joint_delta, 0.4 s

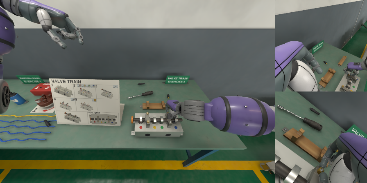R joints 86 61 -101 126 26 -62 81, 431 -182 109, 5 0 -100, 100 7 5, 1, tips 13 35 106, 19 57 108, 7 45 62, -10 43 56. L joints 91 41 -20 73 102 -111 13, 461 223 488, -40 -49 -77, -77 64 0, 25, tips 15 -19 125, 15 -75 125, 6 -43 74, -10 -40 66. Torso joints 513. Base. Head 0 42. Camera 117 0 575, 74 0 -67, 0 -100 0

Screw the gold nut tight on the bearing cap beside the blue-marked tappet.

R499499501499502499500508t503495501i499507500m500499505r500498505 L500500500500500500500499t500500500i500500500m500500500r500500500 B500500500 E500500
